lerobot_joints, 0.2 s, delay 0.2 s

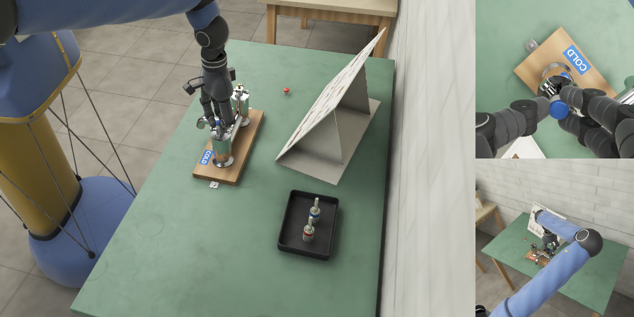R joints 122 33 -121 108 -70 20 32, 744 -177 170, 1 0 -100, -64 77 -1, 7, tips 0 -15 175, 15 14 177, -15 15 177. Torso joints 649. Base. Camera 977 -978 894, -16 67 -72, 98 20 -3
{"j1.pos": 121.8, "j2.pos": 33.0, "j3.pos": -120.8, "j4.pos": 108.0, "j5.pos": -70.3, "j6.pos": 20.4, "j7.pos": 32.0, "grip.pos": 5, "thumb_x.pos": 0.0, "thumb_y.pos": -15.1, "thumb_z.pos": 175.4, "index_x.pos": 15.2, "index_y.pos": 14.2, "index_z.pos": 177.1, "middle_x.pos": -15.2, "middle_y.pos": 14.7, "middle_z.pos": 177.1, "t1.pos": 649.1, "forward.pos": 0.0, "left.pos": 0.0, "turn_left.pos": 0.0}

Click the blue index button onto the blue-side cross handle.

{"j1.pos": 122.1, "j2.pos": 33.0, "j3.pos": -120.6, "j4.pos": 108.1, "j5.pos": -70.6, "j6.pos": 20.8, "j7.pos": 31.9, "grip.pos": 0, "thumb_x.pos": 0.0, "thumb_y.pos": -3.3, "thumb_z.pos": 170.6, "index_x.pos": 15.2, "index_y.pos": 6.6, "index_z.pos": 174.1, "middle_x.pos": -15.2, "middle_y.pos": 6.2, "middle_z.pos": 174.4, "t1.pos": 648.7, "forward.pos": 0.0, "left.pos": 0.0, "turn_left.pos": 0.0}
